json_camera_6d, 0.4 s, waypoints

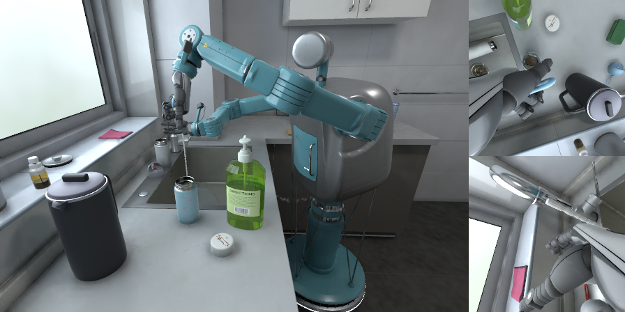R -297 -126 1021, -98 -2 -18, -18 10 98, 94, tips 15 -8 124, 21 102 126, 4 101 126. L -210 -104 607, -81 54 -25, -40 -81 -43, 0, tips 65 -96 79, 22 -47 62, 5 -46 58. Base. Camera 695, -1 -92 -39
{"right": {"position": [-0.297, -0.126, 1.021], "rotation": [0.006, -0.995, 0.101, -0.184, 0.098, 0.978], "gripper": 0.094, "thumb": [0.015, -0.008, 0.124], "index": [0.021, 0.102, 0.126], "middle": [0.004, 0.101, 0.126]}, "left": {"position": [-0.210, -0.104, 0.607], "rotation": [0.436, 0.248, -0.865, -0.401, -0.807, -0.433], "gripper": 0.000, "thumb": [0.065, -0.096, 0.079], "index": [0.022, -0.047, 0.062], "middle": [0.005, -0.046, 0.058]}, "base": [0.000, 0.000, 0.000]}

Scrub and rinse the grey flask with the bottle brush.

{"right": {"position": [-0.332, -0.101, 1.042], "rotation": [0.003, -0.954, -0.299, -0.186, -0.294, 0.937], "gripper": 0.094, "thumb": [0.015, -0.007, 0.125], "index": [0.021, 0.102, 0.126], "middle": [0.004, 0.101, 0.126]}, "left": {"position": [-0.210, -0.104, 0.607], "rotation": [0.435, 0.249, -0.865, -0.401, -0.806, -0.434], "gripper": 0.000, "thumb": [0.064, -0.096, 0.079], "index": [0.023, -0.048, 0.058], "middle": [0.005, -0.049, 0.054]}, "base": [0.000, 0.000, 0.000]}
